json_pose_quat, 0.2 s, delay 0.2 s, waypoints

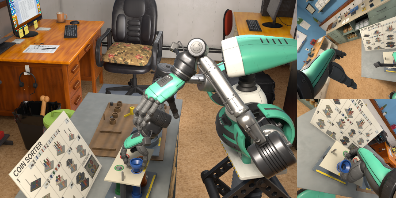R 468 118 174, -12 -4 -99, 92 -39 -10, 43, tips 15 17 124, 23 74 125, 6 75 125, -10 43 56, -22 41 51. L 425 331 480, 0 -1 -100, -96 -26 0, 96, tips 15 12 123, 21 -106 124, 4 -106 125, -13 -107 122, -28 -104 102. Base. Camera 548 1185 977, -10 -89 -45, -99 11 1
{"right": {"position": [0.468, 0.118, 0.174], "rotation": [0.017, -0.830, -0.554, 0.063], "gripper": 0.043, "thumb": [0.015, 0.017, 0.124], "index": [0.023, 0.074, 0.125], "middle": [0.006, 0.075, 0.125], "ring": [-0.010, 0.043, 0.056], "little": [-0.022, 0.041, 0.051]}, "left": {"position": [0.425, 0.331, 0.480], "rotation": [0.002, 0.795, -0.607, 0.003], "gripper": 0.096, "thumb": [0.015, 0.012, 0.123], "index": [0.021, -0.106, 0.124], "middle": [0.004, -0.106, 0.125], "ring": [-0.013, -0.107, 0.122], "little": [-0.028, -0.104, 0.102]}, "base": [0.000, 0.000, 0.000]}

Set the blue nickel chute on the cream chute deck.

{"right": {"position": [0.468, 0.118, 0.164], "rotation": [0.016, -0.830, -0.554, 0.062], "gripper": 0.029, "thumb": [0.016, 0.032, 0.122], "index": [0.023, 0.066, 0.125], "middle": [0.006, 0.067, 0.123], "ring": [-0.011, 0.043, 0.055], "little": [-0.021, 0.041, 0.051]}, "left": {"rotation": [0.002, 0.794, -0.608, 0.002]}, "base": [0.000, -0.001, 0.001]}
